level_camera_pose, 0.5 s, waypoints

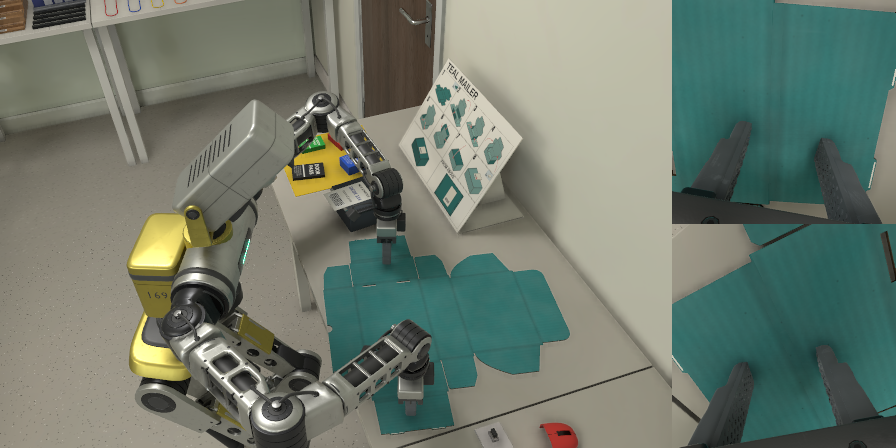R 83 1172 753, 3 100 8, 9 -8 99, 50. L 59 1172 1175, -1 100 -7, 8 7 99, 50. Base. Camera 1187, -4 67 74, 100 6 0
R521793438503600508509492599050 L515793544499600493508507599050 B500500500

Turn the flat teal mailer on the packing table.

R515795438501600509509491599050 L529795543499600491509509599051
